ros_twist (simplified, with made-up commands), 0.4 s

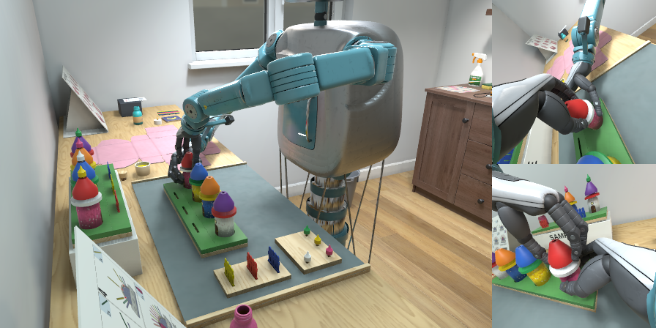R 492 -13 60, 0 87 -50, 100 0 0, 37, tips 16 21 124, 22 72 125, 5 73 125. L 490 -10 109, 1 -5 -100, -19 98 -5, 39, tips 15 -19 124, 21 -73 125, 4 -74 125. Base. Camera 753 1011 520, -37 -85 -37, -92 40 -1

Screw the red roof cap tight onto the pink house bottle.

right_twist: {linear: {x: 0.000, y: 0.000, z: 0.000}, angular: {x: 0.00, y: 0.00, z: 0.00}}
right_gripper: {position: 0.022}
right_thumb: {thumb_x: 0.000, thumb_y: 0.000, thumb_z: 0.000}
right_index: {index_x: 0.000, index_y: 0.000, index_z: 0.000}
right_middle: {middle_x: 0.000, middle_y: 0.000, middle_z: 0.000}
left_twist: {linear: {x: 0.000, y: 0.001, z: -0.002}, angular: {x: 0.00, y: 0.02, z: -1.57}}
left_gripper: {position: 0.025}
left_thumb: {thumb_x: 0.001, thumb_y: -0.002, thumb_z: 0.000}
left_index: {index_x: -0.001, index_y: -0.003, index_z: 0.002}
left_middle: {middle_x: 0.000, middle_y: 0.000, middle_z: 0.000}
cmd_vel: {linear: {x: 0.000, y: 0.000}, angular: {z: 0.000}}
